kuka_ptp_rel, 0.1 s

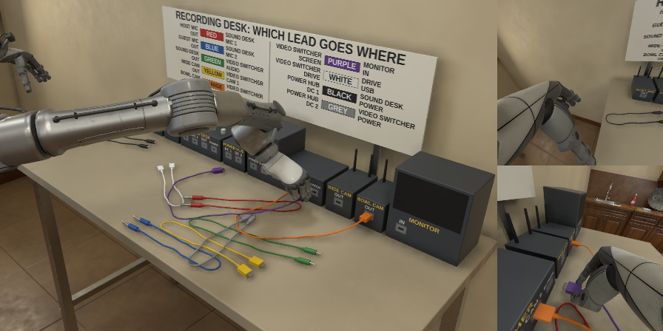R joints 88 60 -108 66 -112 68 -41, 756 -492 916, 41 -4 -91, -11 -99 -1, 7, tips 16 33 134, 17 63 135, 7 48 67, -11 46 60. L joints 64 118 -63 123 -100 47 -96, 502 437 1093, 27 -32 -91, -77 -64 0, 104, tips 9 10 133, 25 -112 135, 6 -113 135, -11 -113 131. Torso joints 700. Base. Camera -207 -1187 1609, 65 61 -45, 68 -73 0

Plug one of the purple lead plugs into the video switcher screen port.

R: PTP_REL {A1 -0.35, A2 -0.66, A3 0.19, A4 -1.35, A5 0.21, A6 -0.28, A7 -0.63}
R: GRIP(0.0)
